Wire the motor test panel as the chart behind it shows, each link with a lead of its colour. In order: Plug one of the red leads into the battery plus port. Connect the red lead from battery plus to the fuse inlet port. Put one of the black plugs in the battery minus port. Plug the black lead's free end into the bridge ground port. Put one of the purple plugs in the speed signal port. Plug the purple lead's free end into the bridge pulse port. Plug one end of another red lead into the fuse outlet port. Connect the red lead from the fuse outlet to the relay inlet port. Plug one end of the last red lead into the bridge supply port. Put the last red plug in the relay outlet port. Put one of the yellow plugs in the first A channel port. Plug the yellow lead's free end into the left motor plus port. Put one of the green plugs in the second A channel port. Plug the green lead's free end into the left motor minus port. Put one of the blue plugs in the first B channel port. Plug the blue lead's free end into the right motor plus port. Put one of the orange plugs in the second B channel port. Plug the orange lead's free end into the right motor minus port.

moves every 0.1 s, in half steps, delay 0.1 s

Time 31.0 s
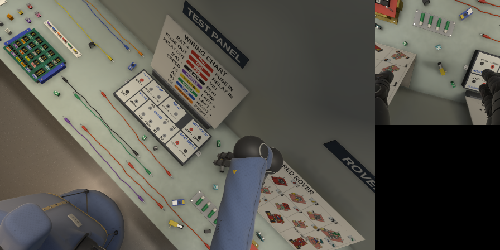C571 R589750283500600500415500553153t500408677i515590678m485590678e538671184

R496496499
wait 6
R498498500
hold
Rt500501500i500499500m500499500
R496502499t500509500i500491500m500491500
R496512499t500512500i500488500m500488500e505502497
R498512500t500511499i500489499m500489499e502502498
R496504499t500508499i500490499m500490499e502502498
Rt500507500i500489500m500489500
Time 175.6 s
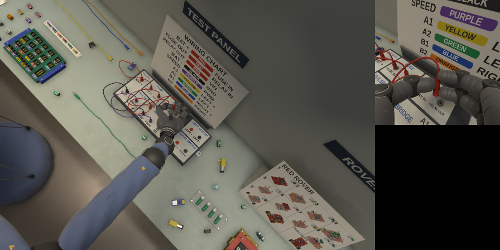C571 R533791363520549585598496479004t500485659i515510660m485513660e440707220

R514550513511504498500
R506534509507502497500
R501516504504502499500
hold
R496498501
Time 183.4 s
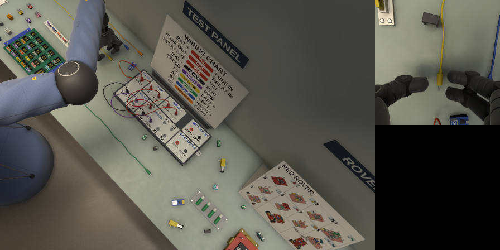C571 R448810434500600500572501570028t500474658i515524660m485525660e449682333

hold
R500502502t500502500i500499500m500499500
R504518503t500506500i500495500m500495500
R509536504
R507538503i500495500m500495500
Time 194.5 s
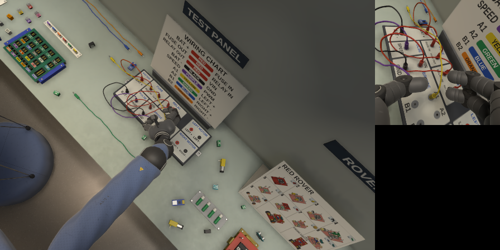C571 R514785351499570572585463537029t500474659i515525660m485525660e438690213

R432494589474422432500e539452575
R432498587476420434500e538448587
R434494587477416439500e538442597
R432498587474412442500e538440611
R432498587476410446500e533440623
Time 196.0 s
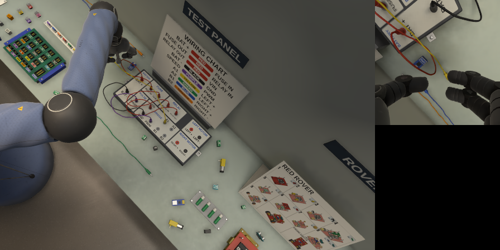C571 R464786418499599512403502475029t500474659i515525660m485525660e454661302

R465536546487444495500
R476554528491464496500
R484564517494476497500
R487566516496482499500
R487564514496486499500
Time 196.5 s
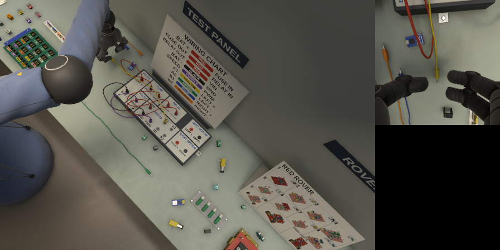C571 R457799427500600502422501438029t500474659i515525660m485525660e449663327

R488554512498488500500
R490536508498490500500
R495518505
R496504501500498498500
hold
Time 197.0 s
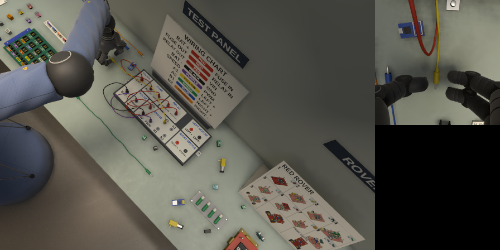C571 R455810430500600499428499431029t500474659i515525660m485525660e447671334

R498498500
hold
hold
R500516500500502500500t500505500i500496500m500496500
R502534498t500506500i500495500m500495500e500528508
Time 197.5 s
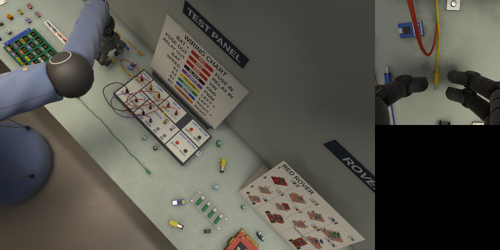C571 R455810430500600500428500431029t500474659i515525660m485525660e447671334

R502540498500502500500i500495500e500530510
R500528500t500503500i500495500m500495500e498522512
R496518501t500502500i500495500m500495500
R496508501t500502500i500495500m500495500
Rt500503500i500495500m500495500
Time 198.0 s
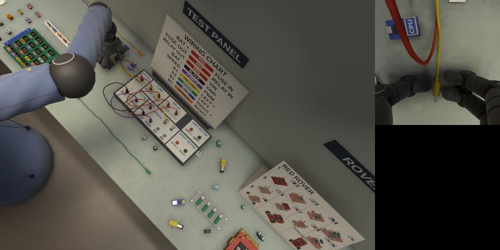C571 R456819429500600500427500432014t500481659i515516660m485516660e447676336

Rt500504500i500495500m500495500
Rt500504500i500495500m500495500
Rt500504500i500495500m500495500
Rt500499500i500498500m500501500
Rt500502499i500498499m500498499
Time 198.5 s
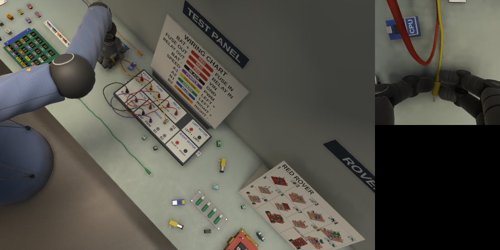C571 R456819429500600500427500432006t500484659i515511661m485512661e447676336

Rt500504498i500497498m500497498
hold
hold
R498492500
R498484500500502500500
R499466496502508498500
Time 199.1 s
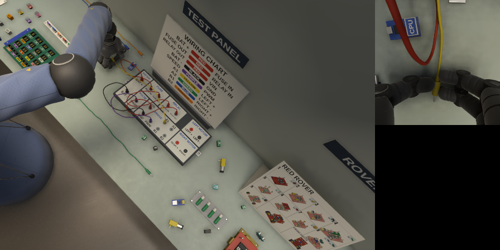C571 R456818429500600500427500432005t500484659i515511660m485512660e447676336

R502444490506520499500
R510416478512542500500
R519394467518566499500
R522378457524582503500e527468369
R525372454527588507500e521470357
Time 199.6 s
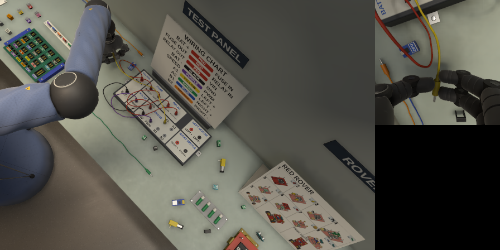C571 R459795423504599513404507473005t500484659i515511660m485512660e453667311

R527372452528590512500
R532382449530590516500
R546410440531586520500
R561442426530584524500e498526353
R575472415531582528500e489530355
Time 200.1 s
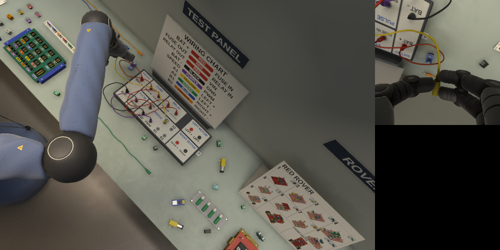C571 R471769407509593535415489552005t500484659i515511660m485512660e455667272

R585488408533580531500e482546352
R590498403534580533500e474562350
R593498400536580537500e465564353
R593498398537578542500e459562364
R593498400538574544500e454556377
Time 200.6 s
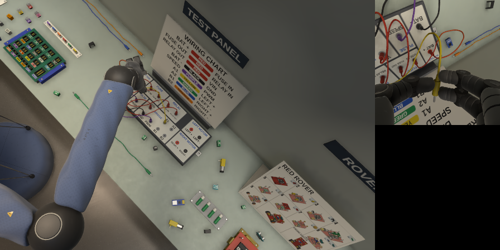C571 R493767384513584553473452584005t500484659i515511660m485512660e450677240

R594500404540572548500e457556394
R597504409541572553500e457556414
R603516422544570557500e467550439
R603534438545568562500
R609540452546566568500
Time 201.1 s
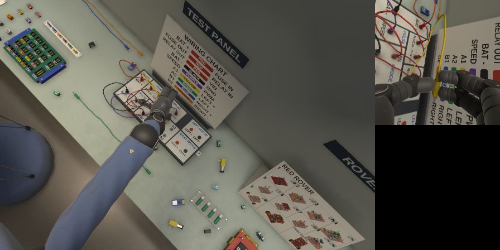C571 R521770361517568571554433551005t500484659i515511660m485512660e439690215

R612548458547564572500
R605550463548556568500
R594552467543548563500
R570558475533534549500e507568536
R543564488522522533500
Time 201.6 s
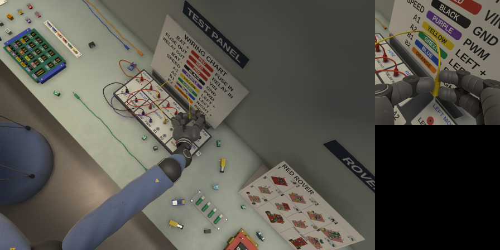C571 R549783350521548585597476490005t500484659i515511660m485512660e438708217

R523566494515514519500
R512564500508508510500
R504552501505506505500
R502532502504504503500
R500514500
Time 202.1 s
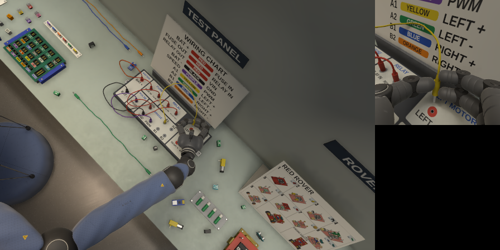C571 R555799348522543588598492479005t500484659i515511660m485512660e439721224

hold
R495496503
hold
hold
hold
R497500495
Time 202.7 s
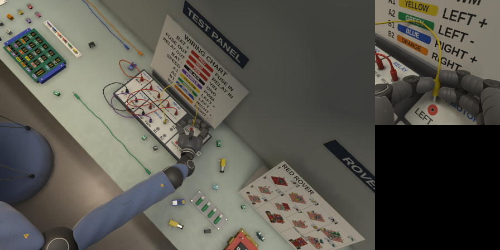C571 R555800348522542588597492479005t500484659i515511660m485512660e439722224

R496506491
R494508491500500502500
R493508493
R495506495
R496508499
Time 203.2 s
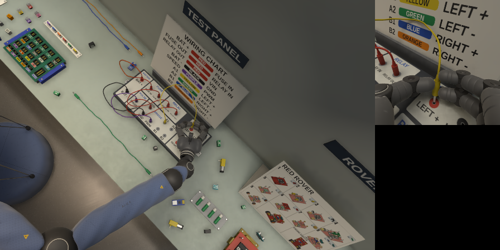C571 R554803346522543588598493479005t500484659i515511660m485512660e438723224

R498506502
R496502499
R495498493
R494496489
R494496487t500503498i500497499m500496499e500498500
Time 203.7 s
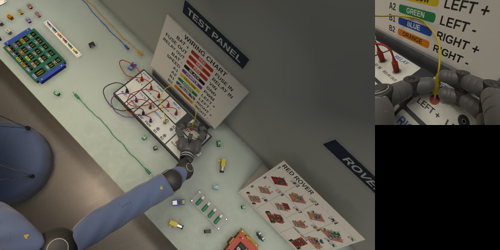C571 R554804345522543588598493479004t500485659i515510660m485512660e438724223

R494498487e500498500
R494498487498500500500t500505497i500496498m500495498
R494498487496500501500
R496502491489500502500
R497506493483500503500
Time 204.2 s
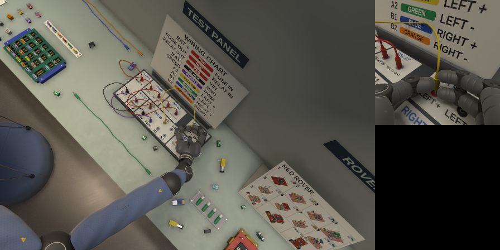C571 R553804342522545587598493479003t500485659i515510659m485510660e437722221

R496510497479500504500
R498510498478500506500
R496514499480500506500
R496520499483500505500
R498522500485500503500
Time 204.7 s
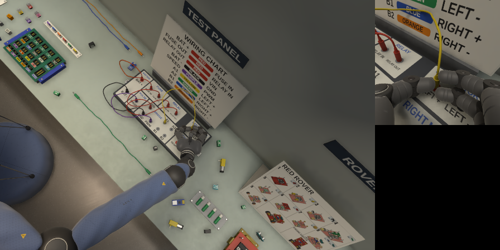C571 R553806341520559579598494480002t500485659i515510658m485507658e440716224

R498524500487500504500
R496516499491500502500
R494514499
R494506499500500500500
R496496501504500499500
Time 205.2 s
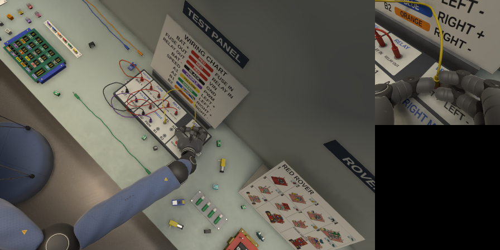C571 R553807341519564575598494480002t500484659i515510657m485507658e442714227

R496490501
R495484503502500498500
hold
Rt500506497i500495499m500499500
hold
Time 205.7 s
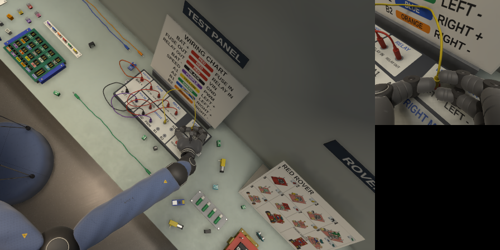C571 R553806340519562576598494480001t500485659i515511660m485507658e441714225

hold
R496496501m500499500
Ri500494498
hold
R498496502
Rt500506497
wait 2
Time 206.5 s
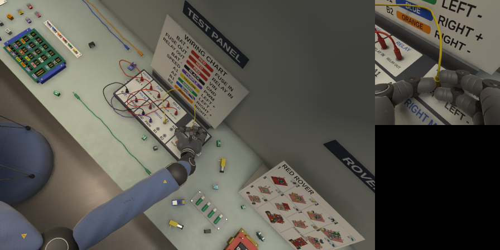C571 R553806340519562576598494480000t500486659i515511661m485505658e441714225

hold
R498496502m500499500
R498494502t500504497i500496497m500502500
R500492502t500497499i500504499m500509501
R499492504t500490499i500512499m500517502
Rt500488500i500513500m500517502
Ri500511500
Rt500496500
Ri500502500
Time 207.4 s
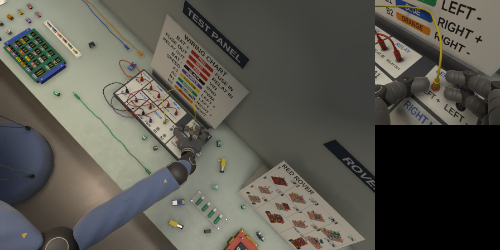C571 R553805341520562576598494480025t500475659i515522660m485522660e441714225

hold
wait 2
R496492497
R495488493
R493474484
R490456478
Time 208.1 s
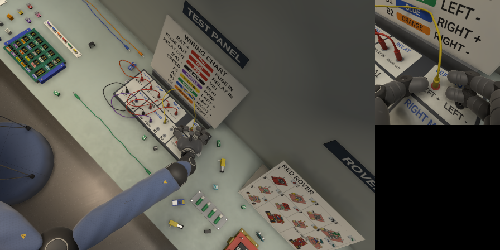C571 R553805340520562576598494480028t500474658i515525660m485524660e441713224

R484438468494496497500
R471426458487492495500
R451430448474484489500
R427450435456472483500
R410472426445460481500
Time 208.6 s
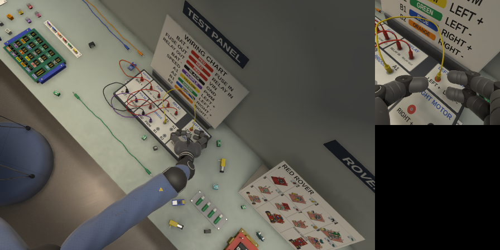C571 R547790330519568571598487486028t500474658i515525660m485524660e437703213

R402490418438452482500
R397510419437448488500
R401526422438448492500
R410546430443450497500
R419564436449452502500e522486535
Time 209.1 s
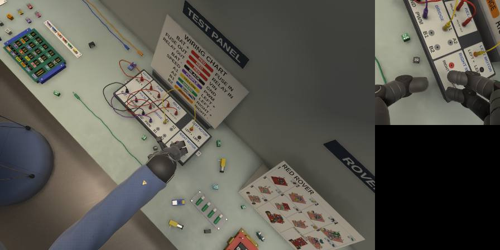C571 R519792306509595530589479542028t500474658i515525660m485524660e434690207

R431570446456460506500e525490541
R447562457466470506500
R461548472477478504500
R475534483485486503500
R487514493
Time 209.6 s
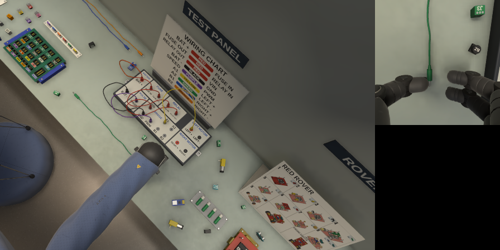C571 R505808293501600502572498569028t500474658i515525660m485524660e437690213

R494502499498498502500
hold
hold
R498500502t500502500m500499499
R494518499t500506500i500495500m500495499
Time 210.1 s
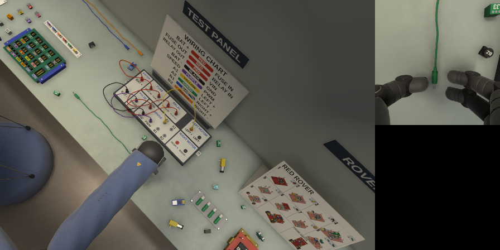C571 R504810293500600500571500570028t500474658i515525660m485524660e438691213

R490534498m500495500
R492538498500498500500
R496530501t500502500i500495500m500496500
R496518499t500502500i500495500m500495500
R496508499t500503500m500495500
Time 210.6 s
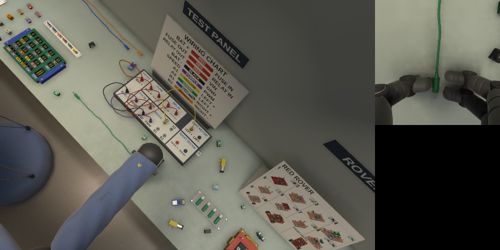C571 R503818292500600500570500571017t500480658i515519660m485519660e438694215

Rt500503500i500495500m500495500
Rt500504500i500495500m500495500
Rt500504500i500495500m500495500
Rt500504500i500495500m500495500
Rt500499500i500499500m500499500
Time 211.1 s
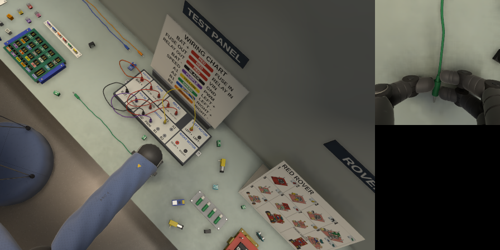C571 R503819292500600500571500571006t500484659i515512660m485513660e438694214

Rt500502499i500498499m500498499
Rt500505497i500496498m500496498
Rt500506497m500495498
R498496502
R498490502i500496498
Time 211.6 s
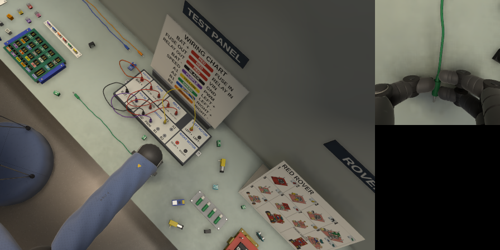C571 R503819292500600500571500571004t500485658i515511660m485512660e438694214

R498482502
R501462504502502498500
R504442513506506499500e496484491
R510418531518512499500e488478479
R523402549531520500500e483480472
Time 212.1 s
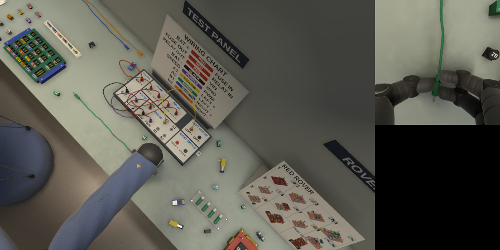C571 R504812294500600502572498569004t500485658i515511660m485511661e437692213

R535398570546530503500
R542412590558536507500
R550434601567540513500
R554454610572542516500
R552476600568536519500
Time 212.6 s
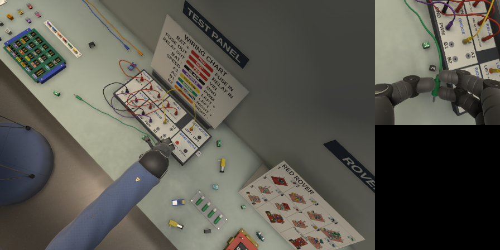C571 R514789315502590543589478541004t500485658i515511660m485511661e432691205

R545492586561528520500e499546504
R539504581557526519500e504550511
R533520572552522518500
R526538558544516517500
R517554538533510510500
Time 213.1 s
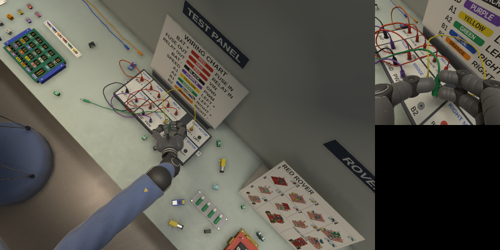C571 R526788340505557582599485505004t500485658i515511660m485511661e433703207

R510560524521508506500
R504548513511506504500
R498532508506504501500
R497514504
hold
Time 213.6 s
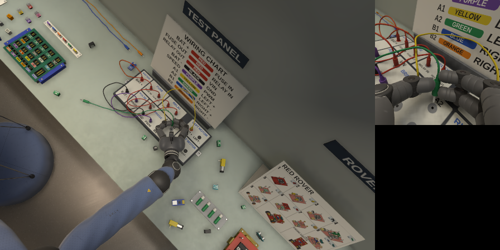C571 R530800346506543590600492497004t500485658i515511660m485511661e434716212

hold
hold
hold
hold
R498500498
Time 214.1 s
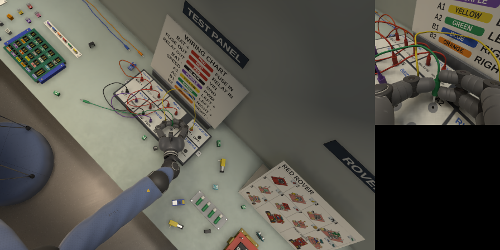C571 R530801346507543590600491497004t500485658i515511660m485511661e434717212

R499504496
R497506493
R497506495
R496508497
R498508502
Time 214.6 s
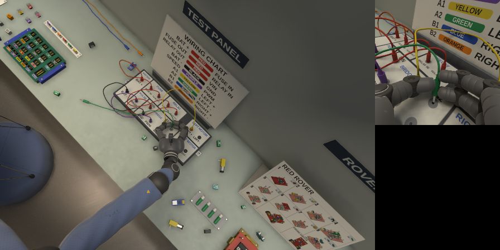C571 R530803345507543590600491497004t500485658i515511660m485511661e433718212

R498504502
R496500499
R495498493e502500502
R496498489t500503499i500497499m500496498e500498500
R497496485
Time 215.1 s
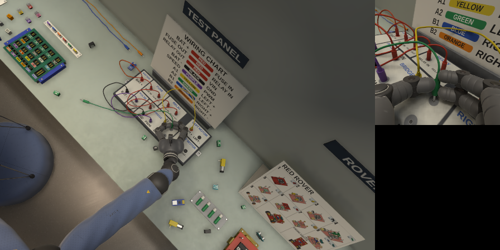C571 R530804344507543590600491497003t500485659i515510660m485511661e433718212

R497498483t500504498
R497500485
R496500487496500499500t500506496i500496498m500495497
R498502491490500500500
R499506494484500501500
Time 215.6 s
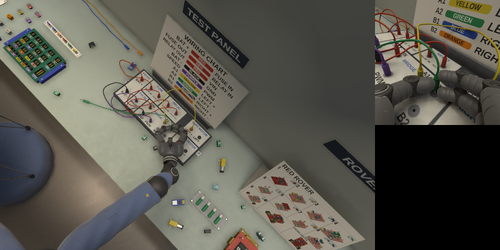C571 R529804341507544590600491497003t500484660i515510660m485510660e432717211

R499508496477498502500
R498508498475498501500
R498512500479500502500
R498518498482500501500
R498522500485500501500
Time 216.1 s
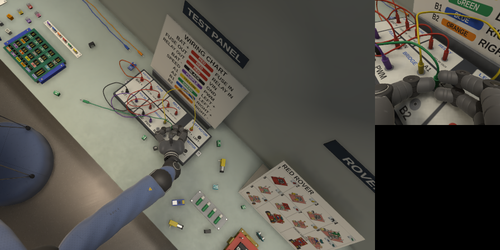C571 R530806340506559581600492499001t500485659i515510658m485506658e436711214

R498518502488500500500
hold
R496514499
R496506499502500500500
R496496499504500501500
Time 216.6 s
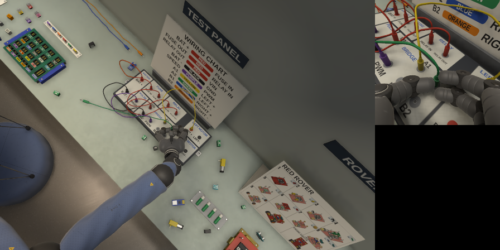C571 R530807340506564577600492499002t500484659i515510657m485506658e437710215

R496490501e500498500
R497486504e500494502
R497484504500500498500e500498502
Re501500504
R497490504t500506497
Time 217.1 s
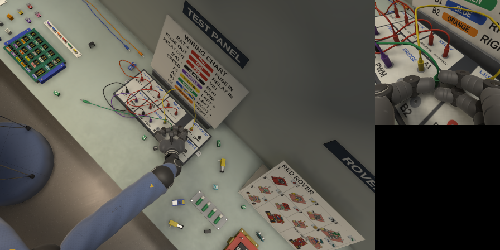C571 R530806339505562578600493499001t500485659i515510660m485506658e436709214

hold
R498496500
hold
Ri500495498
R498496502
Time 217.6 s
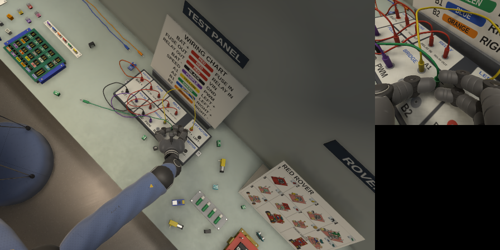C571 R529806339506562578600492499000t500486659i515510660m485506658e436709214

hold
R498496500
Rt500506497
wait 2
R498496502t500504497i500497498m500502501
R499494504t500497499i500504499m500509502
Rt500490499i500512499m500516502
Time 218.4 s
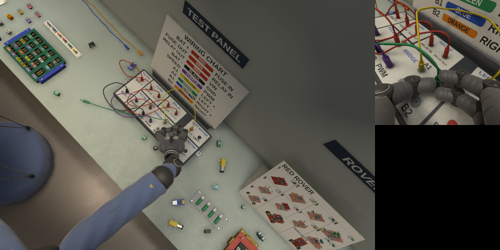C571 R529806339506562578600492499000t500486659i515511660m485507658e436709214

Rt500489500i500513500m500516501
Rt500491501i500511501m500511501
Rt500496500
Ri500502500
hold
hold
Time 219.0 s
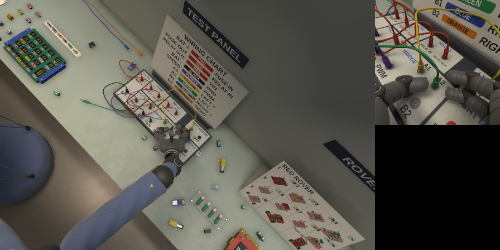C571 R530805340506562578600492499028t500474658i515524660m485524660e436709214

hold
R496492497
R496486491
R495470483
R495450475
R488432475498494491500
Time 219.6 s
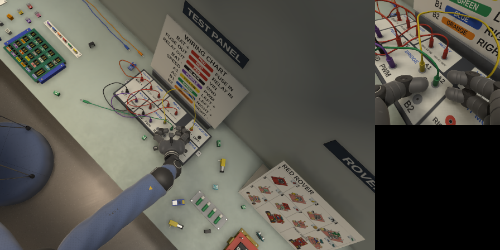C571 R529801337506562578600492499028t500474658i515524660m485524660e435707212

R475424483494482478500
R453436501487464461500
R435458518478448443500e496460489
R421480532474434432500e506458501
R416492535473426430500
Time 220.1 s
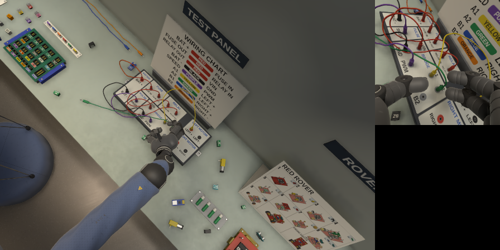C571 R516787337506570571581456538028t500474658i515524660m485524660e431696204

R414496536472422432500
R414498536472418434500
R414496536474414436500
R414496536473412440500e521472530
R414498536472410444500e527468538
